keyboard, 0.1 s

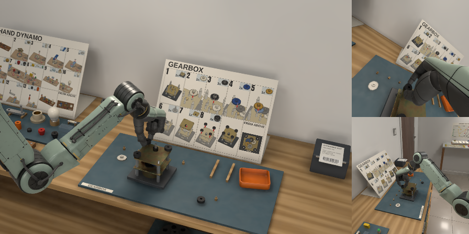R -53 962 1399, 2 100 1, 51 -2 86, 9, tips 20 37 148, 21 76 150, 8 54 76, -14 51 68. Camera 1944, 2 53 85, 100 -4 0

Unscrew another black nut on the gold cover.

> q8 x9
